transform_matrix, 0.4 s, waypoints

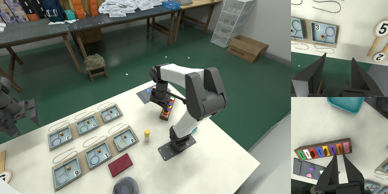R 246 -352 68, 1 -1 -100, -64 76 -1, 18. L 399 291 129, 6 0 -100, -5 100 0, 75. Camera -90 -37 644, 60 -32 -74, -47 -88 0
right matrix: -0.765 -0.644 0.006 0.246 -0.644 0.765 -0.007 -0.352 0.000 -0.009 -1.000 0.068; gripper: 0.018
left matrix: -0.997 -0.051 0.061 0.399 -0.051 0.999 0.002 0.291 -0.061 -0.001 -0.998 0.129; gripper: 0.075

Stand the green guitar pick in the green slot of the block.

right matrix: -0.775 -0.631 -0.021 0.245 -0.632 0.775 -0.004 -0.352 0.019 0.010 -1.000 0.044
